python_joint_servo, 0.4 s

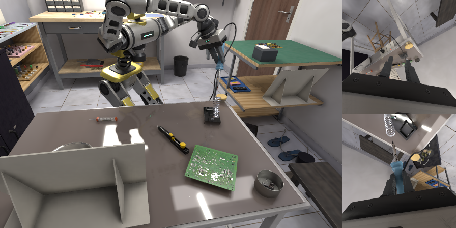R joints 136 25 -131 85 -51 49 142, 568 -100 972, 43 30 -85, -90 23 -37, 19. L joints 128 68 -125 119 -61 42 118, 437 169 893, 33 -63 -71, 90 -2 44, 32. Torso joints 240. Base. Camera 799 -901 1242, -41 71 -57, 85 52 3
right.servo_j([2.376, 0.443, -2.288, 1.480, -0.898, 0.859, 2.481])
right.gripper.move(0.019)
left.servo_j([2.240, 1.193, -2.179, 2.084, -1.065, 0.732, 2.057])
left.gripper.move(0.032)
torso.move(0.240)
base.move(0.000, 0.000, 0.000)

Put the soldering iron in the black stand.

right.servo_j([2.333, 0.473, -2.287, 1.487, -0.939, 0.835, 2.473])
right.gripper.move(0.000)
left.servo_j([2.239, 1.193, -2.180, 2.084, -1.066, 0.731, 2.058])
